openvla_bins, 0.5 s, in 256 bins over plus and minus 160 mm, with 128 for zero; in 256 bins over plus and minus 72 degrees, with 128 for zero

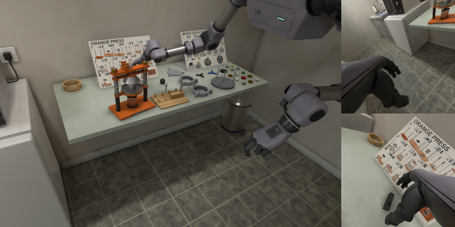R -196 -248 1354, -4 82 56, -81 -36 46, 83, tips 15 -2 124, 25 95 126, 5 96 125, -11 40 65, -27 37 59. L 312 128 766, 2 68 73, 97 -20 16, 59, tips 15 -9 124, 24 -84 125, 5 -84 126, -11 -40 66, -27 -37 60. Base. Camera 1479, 6 -81 -58

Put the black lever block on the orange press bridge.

119 145 157 131 122 125 219 128 128 128 128 128 128 128 128 128 128 128 128 128 128 128 128 128 128 128 128 128 158 128 128 128 128 128 128 128 128 128 128 128 128 128 128 128 128 128 128
